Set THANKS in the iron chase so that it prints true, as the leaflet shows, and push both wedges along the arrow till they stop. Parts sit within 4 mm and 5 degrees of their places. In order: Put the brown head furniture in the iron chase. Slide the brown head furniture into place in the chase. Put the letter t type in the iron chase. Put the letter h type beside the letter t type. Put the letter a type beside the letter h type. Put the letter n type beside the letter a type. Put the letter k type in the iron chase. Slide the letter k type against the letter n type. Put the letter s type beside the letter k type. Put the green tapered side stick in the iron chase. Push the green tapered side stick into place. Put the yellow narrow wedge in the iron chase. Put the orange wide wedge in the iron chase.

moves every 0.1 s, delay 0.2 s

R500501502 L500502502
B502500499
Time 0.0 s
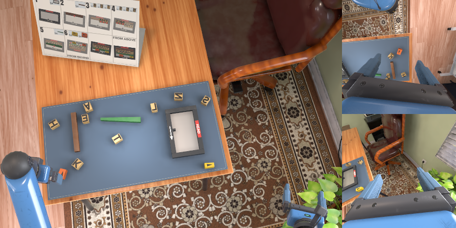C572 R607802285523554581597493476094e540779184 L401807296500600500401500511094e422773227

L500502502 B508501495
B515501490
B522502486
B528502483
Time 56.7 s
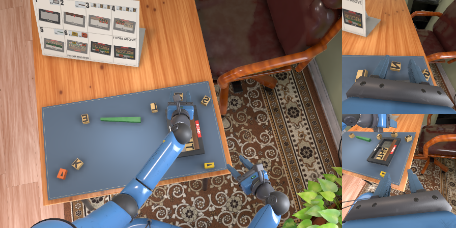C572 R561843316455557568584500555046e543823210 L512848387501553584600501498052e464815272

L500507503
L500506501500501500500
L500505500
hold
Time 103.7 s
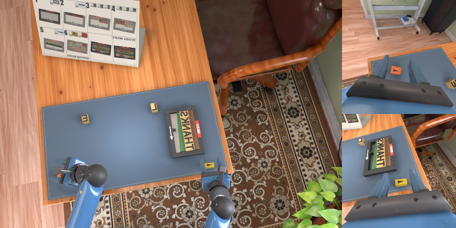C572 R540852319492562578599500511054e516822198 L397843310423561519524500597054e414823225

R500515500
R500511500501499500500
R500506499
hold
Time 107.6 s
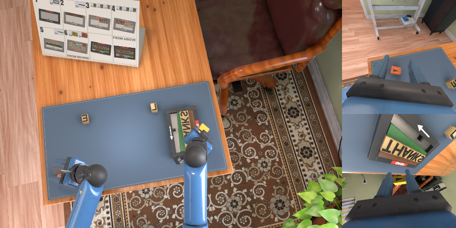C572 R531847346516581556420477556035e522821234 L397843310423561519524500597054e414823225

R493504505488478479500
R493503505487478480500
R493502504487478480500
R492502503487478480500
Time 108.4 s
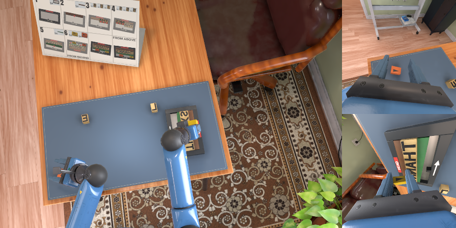C572 R525849350537584540411545488035e517817248 L397843310423561519524500597054e414823225

R491500501482479482500
R491499501482479483500
R490499500482480483500
R490499499481480483500
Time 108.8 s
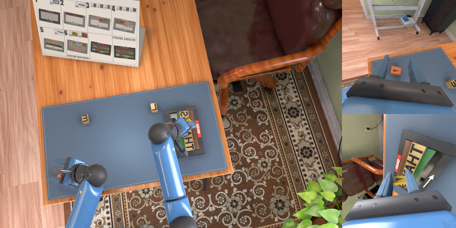C572 R522849350547582532433557453035e513814254 L397843310423561519524500597054e414823225

R490498499479480483500
R490499498479481483500
R490499497478482484500
R490498497478483485500
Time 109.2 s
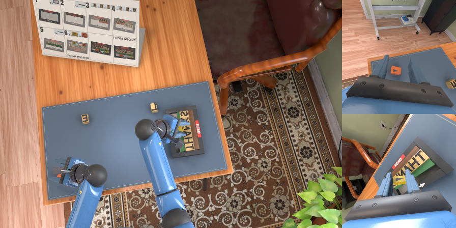C572 R517848350561576524472549417035e507810259 L397843310423561519524500597054e414823225

R490499496478484485500
R491501495479486486500
R493502495482490489500
R497504495486493493500
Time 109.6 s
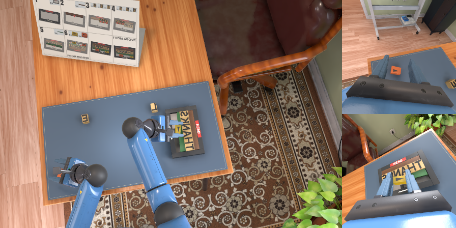C572 R512847348572567517504520402035e502806264 L397843310423561519524500597054e414823225

R499505496492496496500
R500505497496498498500
R500505499
R500505500
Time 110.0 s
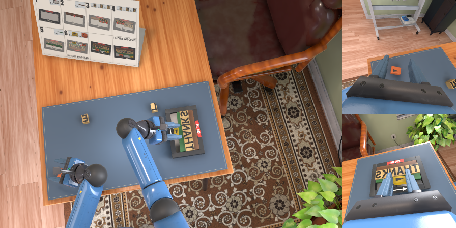C572 R511848346578562512514501401035e498803267 L397843310423561519524500597054e414823225

R500504500500500500500
hold
hold
hold
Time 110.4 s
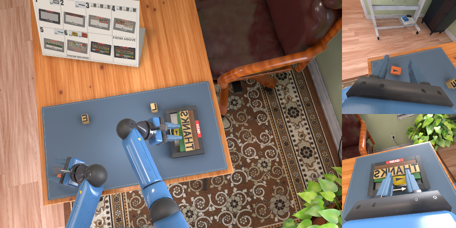C572 R511850346578562512515500401035e498803267 L397843310423561519524500597054e414823225

R499504500500501499500
R499507500
R499508501
R499508500
R500508500
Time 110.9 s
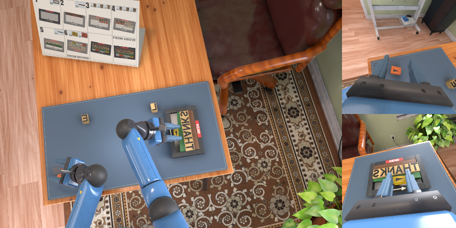C572 R511851346579561511514500401035e498802268 L397843310423561519524500597054e414823225

R500509500
R500509501
R500509500
R500507500
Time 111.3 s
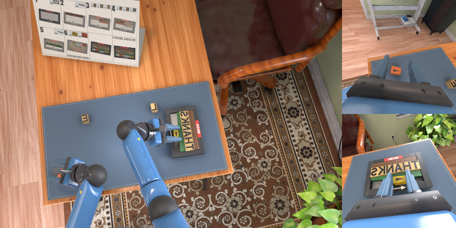C572 R511855346578561511514500401035e497801269 L397843310423561519524500597054e414823225

R500505500
hold
hold
hold
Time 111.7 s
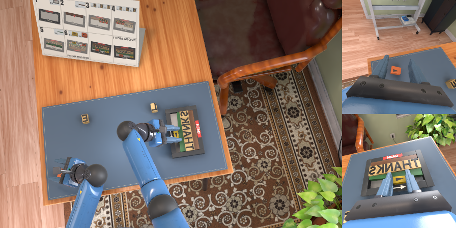C572 R511857346578561511514500401035e497800269 L397843310423561519524500597054e414823225

R500501495
R501501490
R501501487
R502501486
R502501487
R501501487
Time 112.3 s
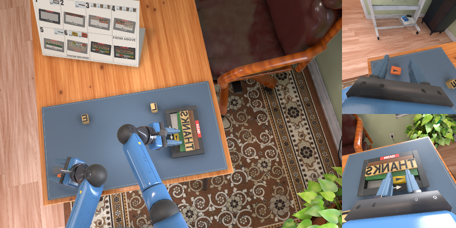C572 R511857342578561511514500401035e498804265 L397843310423561519524500597054e414823225

R501501487
R501502488
R501502491
R500502493
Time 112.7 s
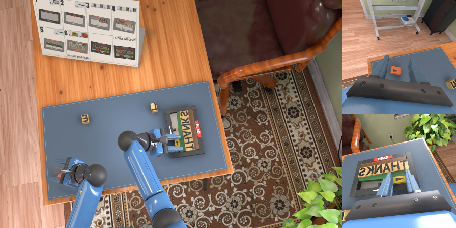C572 R512857337578561511514500401035e501809259 L397843310423561519524500597054e414823225

R500502496
R500502497
hold
R499502499
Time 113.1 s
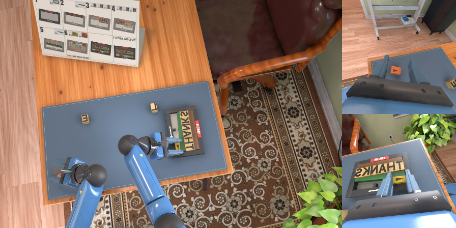C572 R512857334578561512514501401035e502811256 L397843310423561519524500597054e414823225

hold
hold
hold
R500502499499500501510
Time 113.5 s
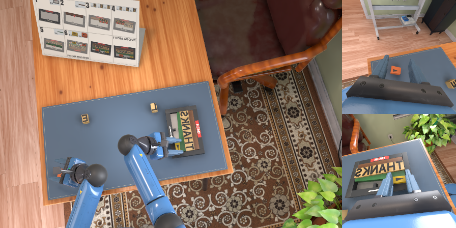C572 R512857334579561512514501401035e501811256 L397843310423561519524500597054e414823225

R500502499499500501509
hold
hold
hold
R500497501
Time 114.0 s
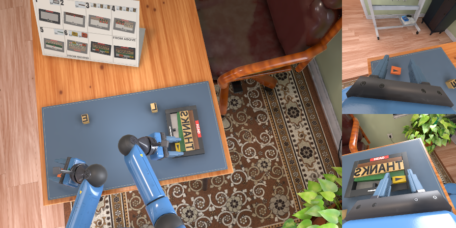C572 R512857333578561511514500401045e502811256 L397843310423561519524500597054e414823225

R500492500
R501485498500499499500
R503480496500496499506
R508481491501490499500
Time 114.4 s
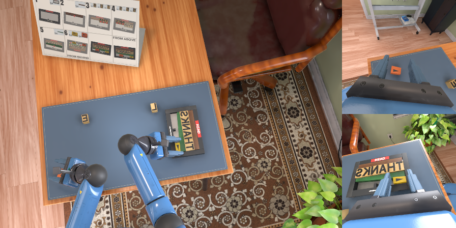C572 R512855333578562511514500401044e502811256 L397843310423561519524500597054e414823225

R513484485500484499500
R516486480500480498500
R517488478501477498500 L500501499
R518492477501476498500 L500506500
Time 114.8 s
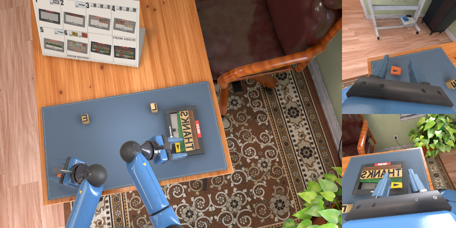C572 R515847330576561523529500404050e507817245 L397844310423561519524500597054e414823225

R518495477501477498500 L499512500500499500500
R514497481502481498500 L499516500
R509499486502487498500 L499516500
R506501492501492499500 L499512500499500499500
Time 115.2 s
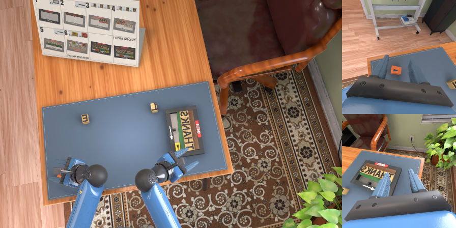C572 R523842320565559548560500420050e519823220 L397846310423561519524500597054e414823225

R503502496500496499500 L499508501
R501504498500498499500 L500506501
R500505499 L500506500
hold
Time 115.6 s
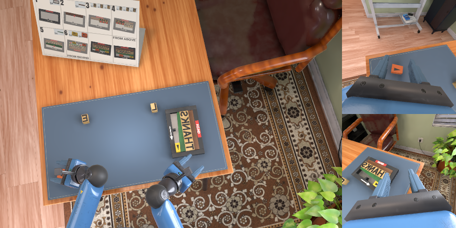C572 R526842315558557558571500429050e524823210 L396851310424562518523501597054e414823224

hold
hold
L500507500501500500500
L501513500501500501500
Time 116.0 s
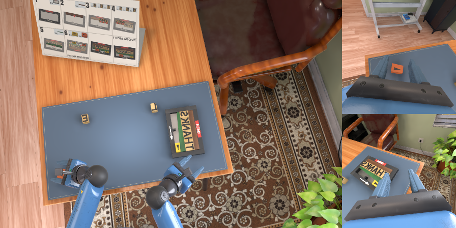C572 R526843315558557559571500430050e525823209 L396852310424562518523501597054e414823224

L501515500
L500515500
L500511500
L500506500
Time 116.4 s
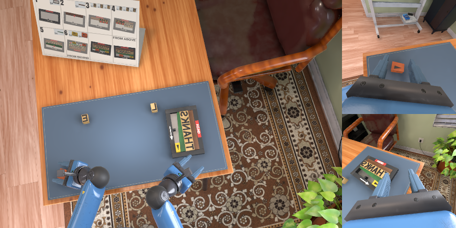C572 R526843315558557558571500430050e525823209 L397857310423561519523500597054e414823224

hold
hold
L500501500500500500477
hold
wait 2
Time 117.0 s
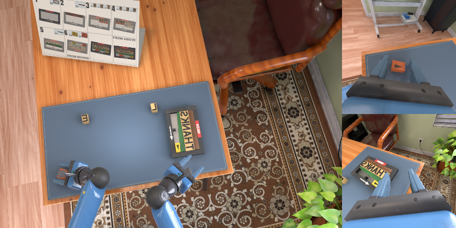C572 R526843315558557558571500430050e525823209 L396859310423561519523500597054e414823224

hold
hold
hold
hold
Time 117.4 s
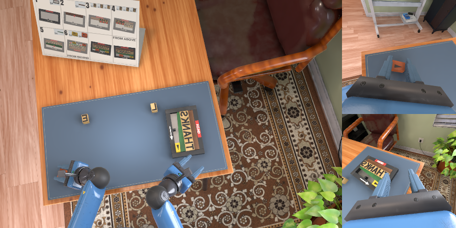C572 R526843315558557558571500430050e525823209 L396859310423561519523500597035e414823224

L500497500
L501491501501500499500
L503483504503500498500
L506478509507498496500
L515481520515495490500
L523487530521492483500
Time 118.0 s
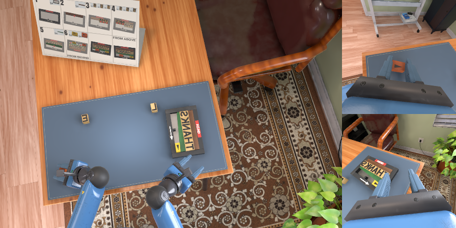C572 R526843315558557558571500430050e525823209 L397854310424562520523498597035e414823224

L528492533523490479500
L531497532522489478500
L533499532520488477500
R500501500 L535500531518487475500
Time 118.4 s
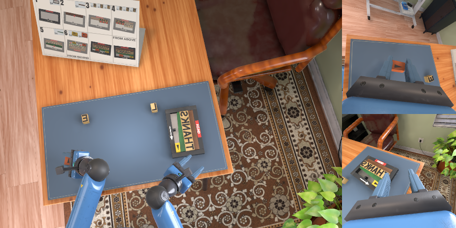C572 R526843315558557558571500430050e525823209 L406848322437571531508467594035e416823230

L535500529516486474500
L536500528514486474500
L537501526512485473500
L538501524511484472500
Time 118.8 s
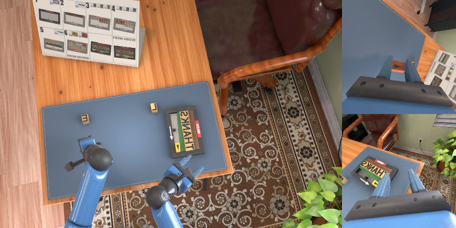C572 R526843315558557558571500430050e525823209 L421847335457581541473445579035e420822239

L538500523509483472500
L538499521506483472500
L538499519503483472500
L538499518502483472500
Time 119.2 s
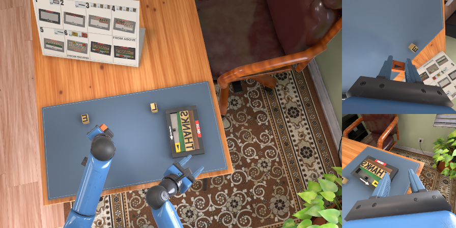C572 R526843315558557558571500430050e525823209 L438847346481586547434453559035e423821247

L537499517500482472500
L536498514497482472500
L536498512495482473500
L535498512494481473500
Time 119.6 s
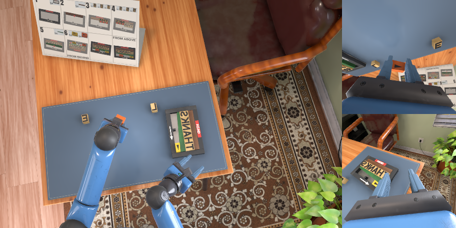C572 R526843315558557558571500430050e525823209 L455845354505588548407486535035e425818254

L534497510492481474500
L533497509490482474500
L532497508488482475500
L530497507486482476500
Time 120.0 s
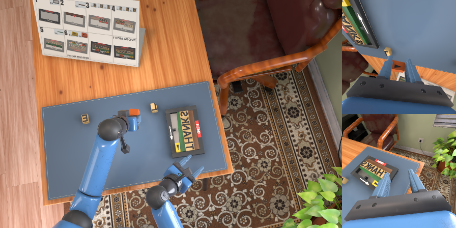C572 R526843315558557558571500430050e525823209 L470844359527586544404527506035e428816261

L529496506485482477500
L528496506484482477500
L526497505482482478500
L524498505481482479500
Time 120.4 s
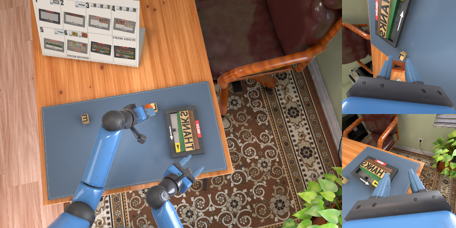C572 R526843315558557558571500430050e525823209 L484842363546580537423557472035e430812267

L523498505480483480500
L522498504479483481500
L521499504478483483500
L520501503477484484500
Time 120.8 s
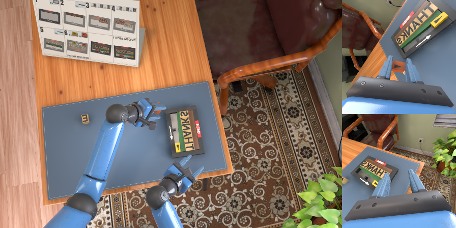C572 R526843315558557558571500430050e525823209 L495840365562573530455564437035e432809273

L518502503476484484500
L515505503475485486500
L513509502475486488500
L511513500476487490500
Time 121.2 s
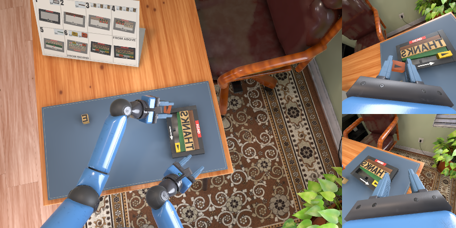C572 R526843315558557558571500430050e525823209 L504840366573565522489543410035e434805278

L507516498480490494500
L503517496486494498500
L500513496491497500500
L499509497496499500500
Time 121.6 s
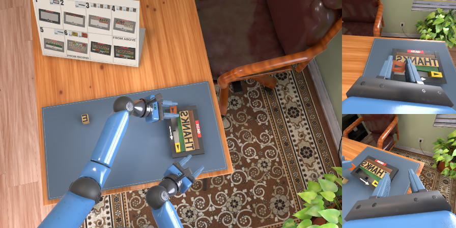C572 R526843315558557558571500430050e525823209 L509845367578560514511508401035e436800284

L499507499
L500506500500500500500
hold
hold
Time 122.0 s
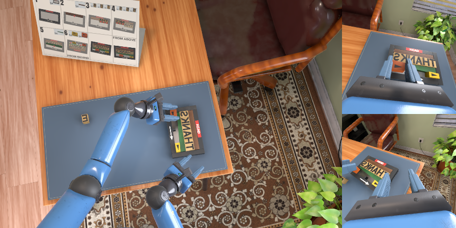C572 R526843315558557558571500430050e525823209 L509849365578561511514500401035e436799285

L500502500
hold
hold
L501504500
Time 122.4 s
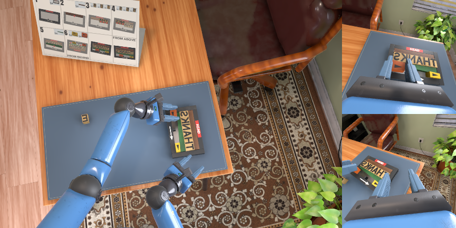C572 R526843315558557558571500430050e525823209 L509850365578561511514500401035e436799285

L502508500500500501500
L501508500
L500507500
L500508500
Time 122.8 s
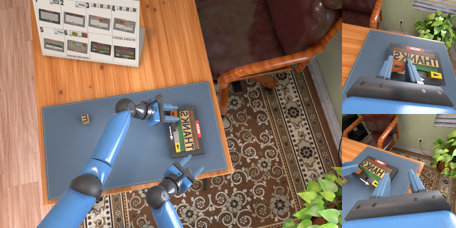C572 R526843315558557558571500430050e525823209 L509851365578562511514500401035e437798286

L500509501
L500509501
L500509501
L500507500
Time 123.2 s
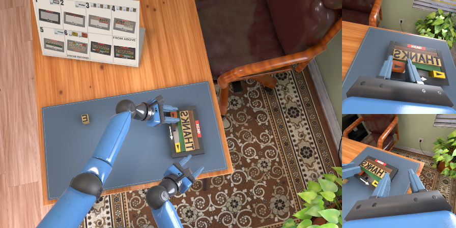C572 R526843315558557558571500430050e525823209 L509855365578562511514500401035e437797286

L501505500
hold
hold
hold
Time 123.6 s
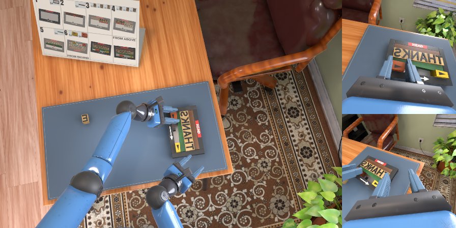C572 R526843315558557558571500430050e525823209 L509857365578562511514500401035e438796287

hold
L500502501
hold
L500502501
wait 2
L501502495
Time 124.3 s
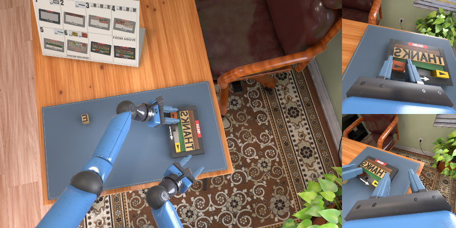C572 R526843315558557558571500430050e525823209 L509857365578562511514500401035e438796288

L502501489
L502501485
L502502486
R500501500 L501502490
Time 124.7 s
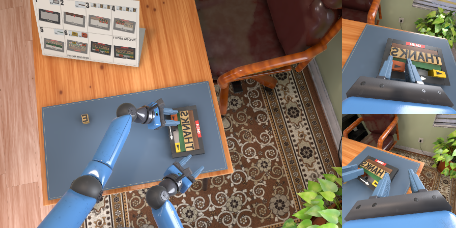C572 R526843315558557558571500430050e525823209 L510857362578562511514500401035e437799285

L501502494
L501502496
L501502497
L501503498
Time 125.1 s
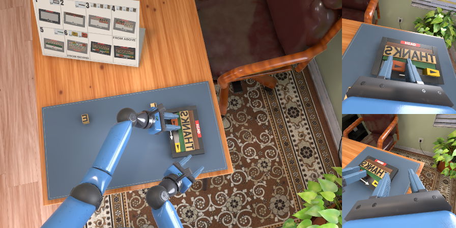C572 R526843315558557558571500430050e525823209 L510857358578562512515500401035e436804279

L500503499
L500503500
hold
hold
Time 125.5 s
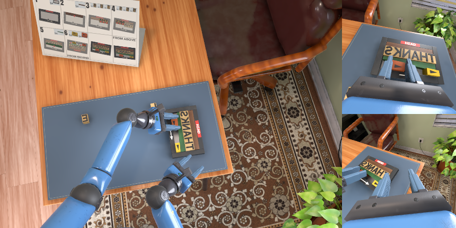C572 R526843315558557558571500430050e525823209 L510857358578562512515500401035e436804279

L500503499500500500510
L500503499500500500509
hold
hold
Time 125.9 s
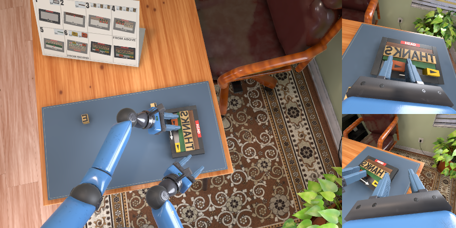C572 R526843315558557558571500430050e525823209 L510857358578561512515500401035e436804279

hold
hold
L501500501
L500497501
L500493500
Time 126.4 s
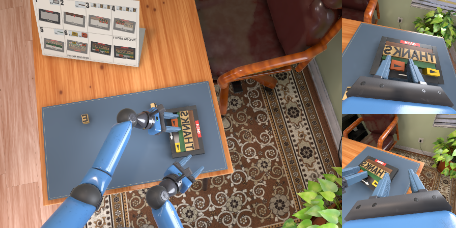C572 R526843315558557558571500430050e525823209 L510858358578562511514500401044e436804279

L500486500
L500479498500500500516
L499471493500500499500
L498466488500500497532
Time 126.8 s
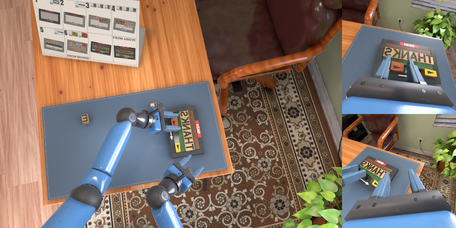C572 R526843315558557558571500430050e525823209 L510855358578562511514500401044e435805278

L497466484500500497500
L497468484500500497533
L498474488
L499481494500501498506
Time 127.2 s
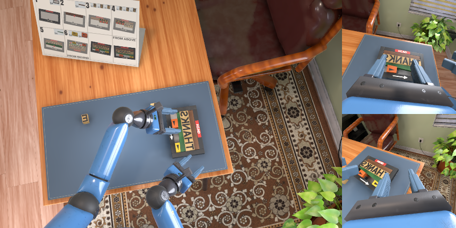C572 R526843315558557558571500430050e525823209 L509840353579560512515500401074e433809272

L500489497
L500495500
L500500500
L500503500
